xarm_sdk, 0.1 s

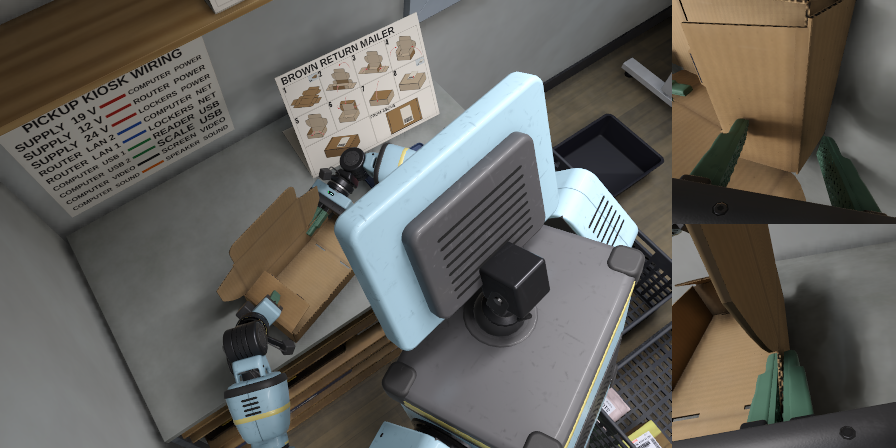R 551 -164 852, 11 95 -28, 99 -11 0, 3. L 516 69 887, 33 -55 -77, 33 83 -45, 63. Base. Camera 67 326 2134, 30 -37 -88, -84 -53 -6
right.set_servo_cartesian([551.0, -163.6, 852.0, 179.7, -73.8, 84.0])
right.set_gripper_position(19)
left.set_servo_cartesian([515.9, 69.3, 887.5, -149.4, 26.8, 173.5])
left.set_gripper_position(485)
base.move(0.0, 0.0, 0.0)

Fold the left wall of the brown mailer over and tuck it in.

right.set_servo_cartesian([550.4, -163.3, 850.1, 179.1, -74.1, 84.7])
right.set_gripper_position(1)
left.set_servo_cartesian([520.1, 52.7, 863.4, -159.8, 33.4, 174.0])
left.set_gripper_position(450)
